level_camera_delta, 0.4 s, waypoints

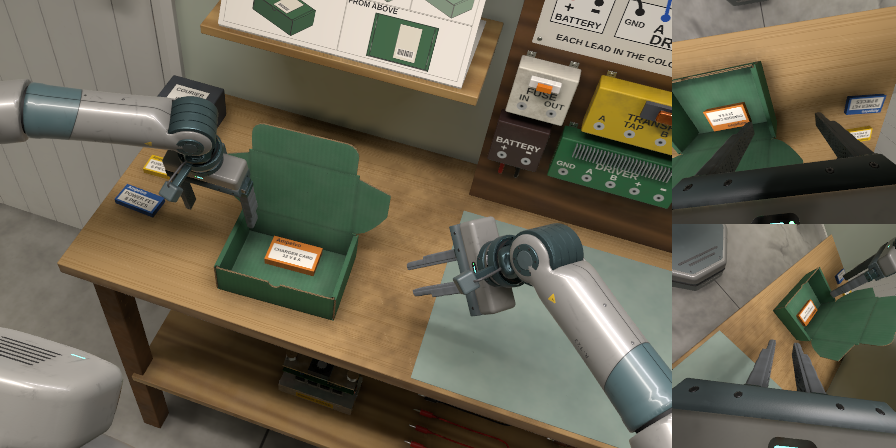R 176 930 653, -48 79 39, -25 -55 80, 30. L -156 1009 842, 7 98 20, -95 0 32, 108. Base. Camera 1869, 4 78 63, 100 -5 0

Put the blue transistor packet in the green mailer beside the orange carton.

R500500500 L359513569499506500499 B500500500
